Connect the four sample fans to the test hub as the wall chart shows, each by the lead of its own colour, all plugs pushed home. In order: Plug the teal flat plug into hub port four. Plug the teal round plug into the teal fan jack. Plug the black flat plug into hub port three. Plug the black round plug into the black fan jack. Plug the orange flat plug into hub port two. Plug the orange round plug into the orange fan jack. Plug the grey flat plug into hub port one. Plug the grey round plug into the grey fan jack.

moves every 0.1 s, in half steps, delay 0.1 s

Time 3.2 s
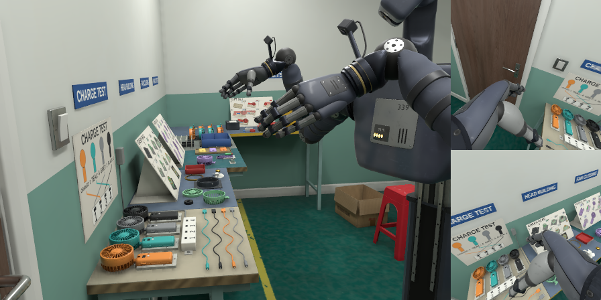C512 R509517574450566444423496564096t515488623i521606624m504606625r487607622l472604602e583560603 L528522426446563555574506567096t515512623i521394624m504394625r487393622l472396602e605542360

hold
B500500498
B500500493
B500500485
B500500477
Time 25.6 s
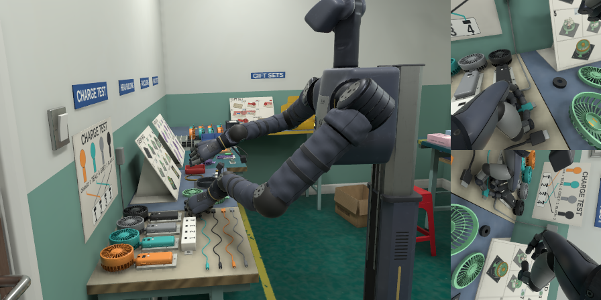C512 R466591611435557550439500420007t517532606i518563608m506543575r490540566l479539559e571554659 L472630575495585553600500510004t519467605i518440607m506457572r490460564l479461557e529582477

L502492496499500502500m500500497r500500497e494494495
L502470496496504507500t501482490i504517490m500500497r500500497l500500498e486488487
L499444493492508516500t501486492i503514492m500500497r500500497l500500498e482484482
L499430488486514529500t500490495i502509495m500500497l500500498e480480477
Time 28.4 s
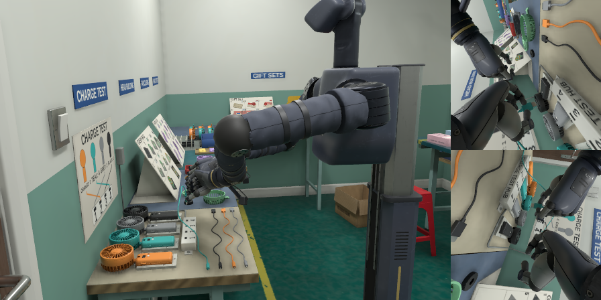C512 R465600579422549539455500411007t517532606i518563608m506543575r490540566l479539559e563575643 L463602542413549492509500400004t518467606i519440608m506455562r490457555l478458551e505535453

hold
hold
L500502500498500499500
L500510500494500499500
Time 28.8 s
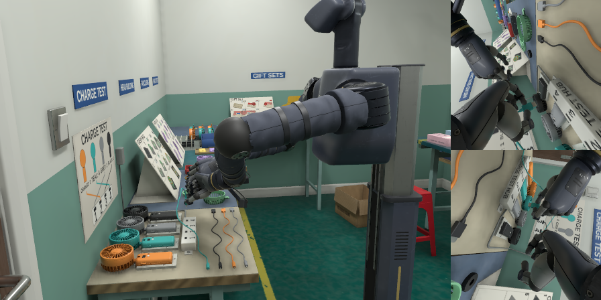C512 R465600579422549539455500411007t517532606i518563608m506543575r490540566l479539559e563575643 L463604542413549492509499400004t518467606i519440608m506455562r490457555l478458551e505536453

L500520500489498499500
L499530502484498501500e498514521
L500536504480498499500e501526521
L501532503485498499500e505530513
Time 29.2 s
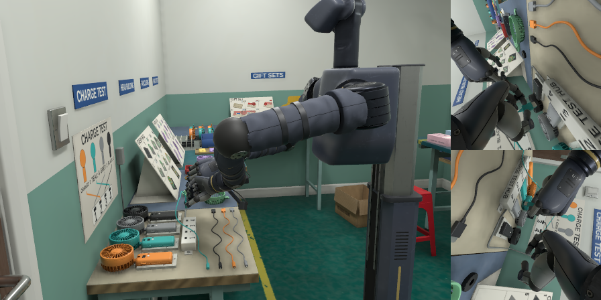C512 R465600579422549539455500411007t517532606i518563608m506543575r490540566l479539559e563575643 L463608542413548487509491401004t518467606i519440608m506455562r490457555l478458551e505537457

L502526501e506528505
L500522500e507526499
L500518500e507524495
L498512499e504514495
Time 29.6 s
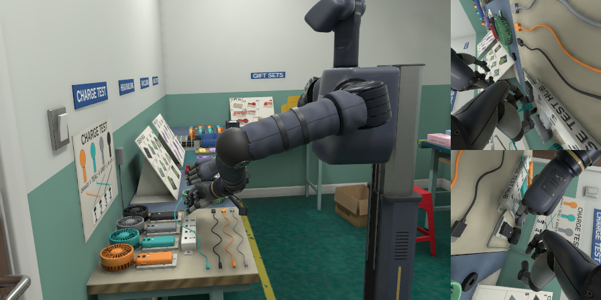C512 R465600579422549539455500411007t517532606i518563608m506543575r490540566l479539559e564575643 L463615542414548484510485402004t518467606i519440608m506455562r490457555l478458551e506544458

L500508500e503508499
L502504501e503506499
L501502503504500500500
L500504500511500501500
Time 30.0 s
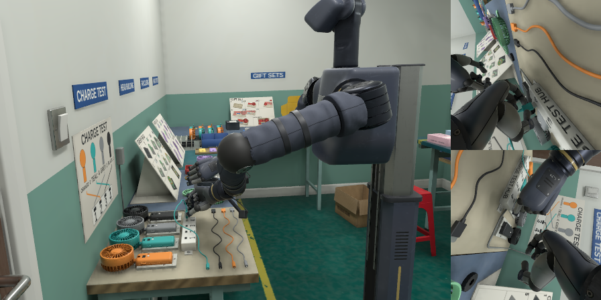C512 R465600579422549539455500411007t517532606i518563608m506543575r490540566l479539559e564575643 L463617542413547484510485402004t518467606i519440608m506455562r490457555l478458551e507546458

L501504498515500501500
L500504496517500502500t502489494i502511493
L501506494517500502500t502487493i502513492
L502506496511500501500t503485492i503515491
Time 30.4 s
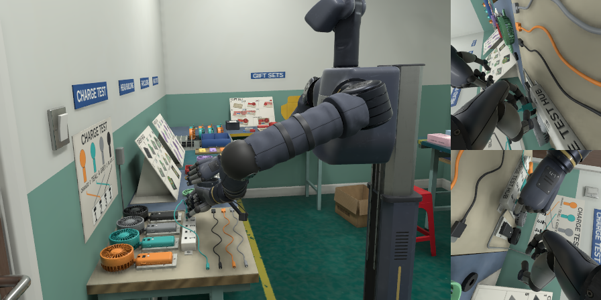C512 R465600579422549539455500411007t517532606i518563608m506543575r490540566l479539559e564575643 L463617542413548488511495401004t518467606i519440608m506455562r490457555l478458551e509550454

L501506498t503483491i504517489
R500500500 L500508500t503481489i504518488
L501510498t503480489i505519487
R500500500 L501514498i504519487
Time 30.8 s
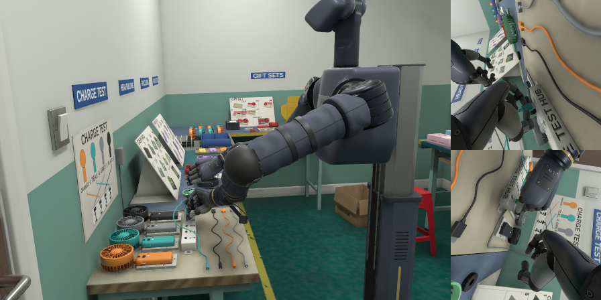C512 R465600579422549539455500411007t517532606i518563608m506543575r490540566l479539559e564575643 L463617541413548491511500401004t518467606i518440608m506455562r490457555l478458551e510552452

L502518496
L502518496
L502522496
L501522494
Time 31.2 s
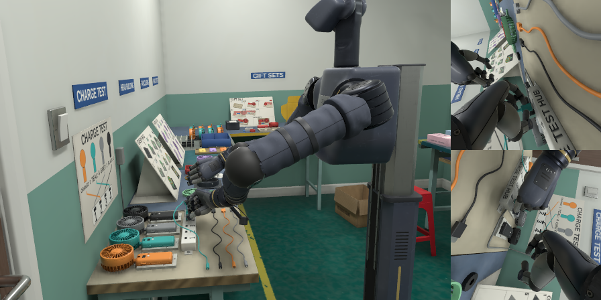C512 R465600579422549539455500411007t517532606i518563608m506543575r490540566l479539559e564575643 L463619542413548491510500401004t516466606i519440608m506455562r490457555l478458551e511554453

L501520494500500500500
R498500499 L501518494
hold
hold
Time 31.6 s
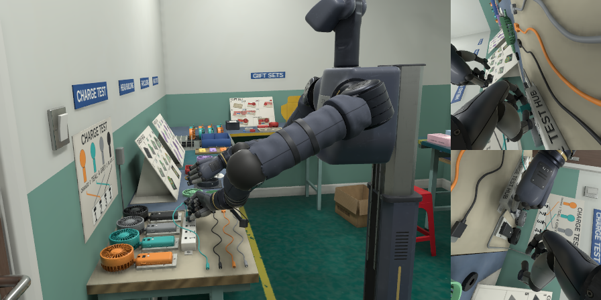C512 R465600579422549539455500411007t517532606i518563608m506543575r490540566l479539559e564575643 L463620541412548491510501401004t516466606i519440608m506455562r490457555l478458551e512555452

L500514496
hold
hold
L500508496t502490496i501510495
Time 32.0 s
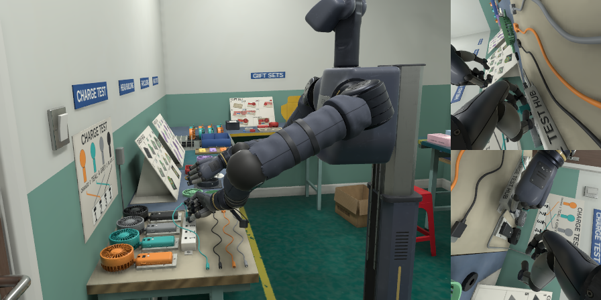C512 R465600579422549539455500411007t517532606i518563608m506543575r490540566l479539559e564575643 L463620541413548491510500401004t516466606i519440608m506455562r490457555l478458551e512555452

L501502498t500501500i500501500
L501498498t500502500i500498500
L499496497t500503501
L500496500t500502500i500498500
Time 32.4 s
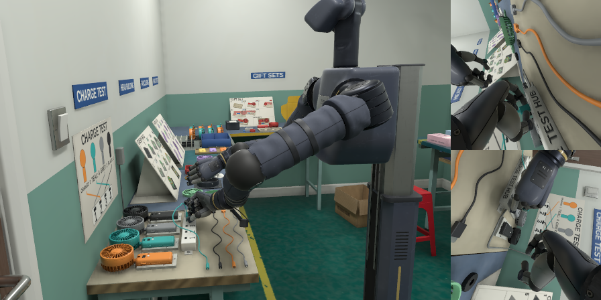C512 R465600579422549539455500411007t517532606i518563608m506543575r490540566l479539559e564575643 L463620541413548491511500401007t516468606i518438608m506455562r490457555l478458551e511555452

Lt500501500
L504494502
L509490500i500499500m500501503r500501502l500501501e494488499
L518478500t501500500m500502507r500502506l501503503
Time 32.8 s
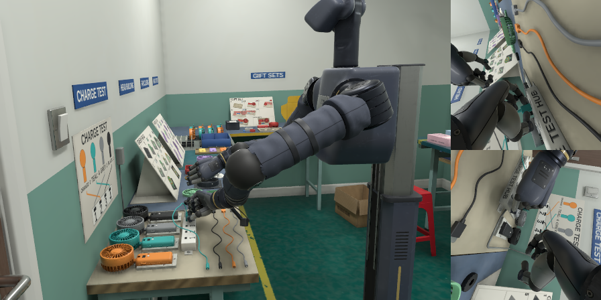C512 R465600579422549539455500411007t517532606i518563608m506543575r490540566l479539559e563575643 L464619541413548491511500401008t516469606i518438608m506455563r490457556l478458551e511553452

L528462498m500501508r500501504l500501504
R502500492496502498500 L531444486i499500500m500501507r500502504l501502504
R504498478492504494500 L529428472m500500505r500501505l500501506e496454462
R509496453482510487500 L526430452501494498500m500500504e501452452
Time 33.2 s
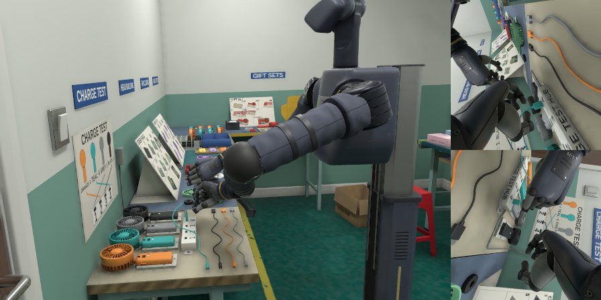C512 R465600577424552539454498411007t517532606i518563608m506543575r490540566l479539559e563576642 L471607538413548491510500401007t517469606i518437608m506457572r490460562l478461556e510546446

R514494431471516481500 L519442429501488498500t500501500i500499500r500500504e511458441
R516494417465520476500 L510460407501482498500t501502500i500498499l501500501e524470429
R519494411464522473500 L504478391502476496500e534478421
R518496409462522473500 L503490384502474496500t500502500e543486421
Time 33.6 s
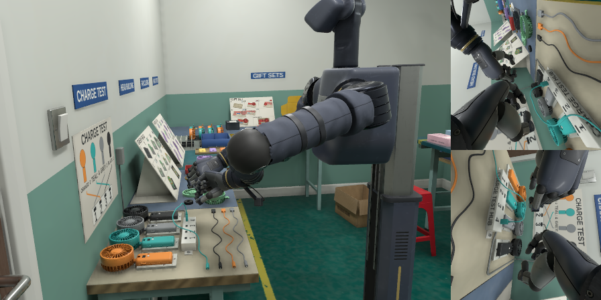C512 R469600560439572533440486421007t517532606i518563608m506543575r490540566l479539559e557586627 L473598519416550481523501403010t518471606i518435607m506456574r490460566l479461559e515539431

R517496410461522474500 L504494382500472496500i500499500e549488424
R518496413461522474500 L503494384500472496500e553486428
R518494413461522474500 L503494384502472496500e559484429
R519496411461522474500e488520412 L502494383502472496500e564480433
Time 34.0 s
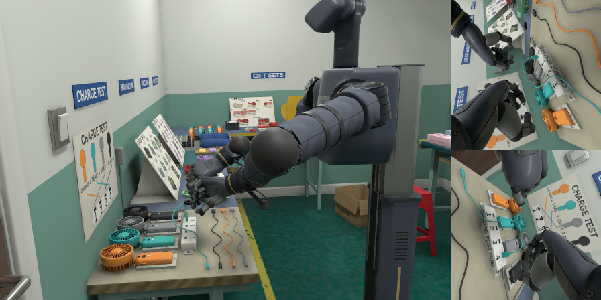C512 R474600540460590517425478438007t517532606i518563608m506543575r490540566l479539559e553595606 L474596492423553464543501410012t517472606i518434607m506456574r490460566l479461559e527536414

R519498411461522474500e475504437 L502494383502472496500e567476437
R516498412462520473500e463490457 L502492383502474496500e571476441
R517498415461520474500e460486467 L501492385500474496500e575478447
R520498414461522474500e468488466 L502492387500474496500e573480456
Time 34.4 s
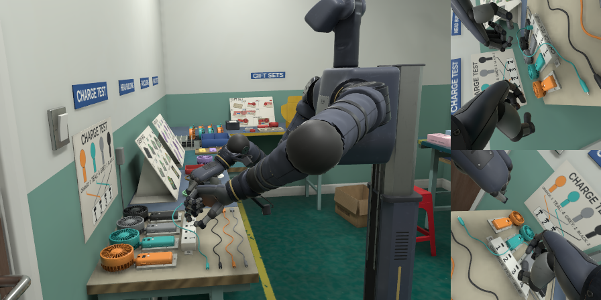C512 R478600519480598494412479458007t517532606i518563608m506543575r490540566l479539559e546594595 L475595465433556450560500420012t517472606i518434607m506456574r490460566l479461559e543531401

R520500414460522474500e477492460 L502494392502474496500e569482463
R516504417461520474500e493500454 L502496410502478496500e555486474
R516512421465520476500e513510446 L501496438501486498500
R513528433469518478500 L501498467500492500500
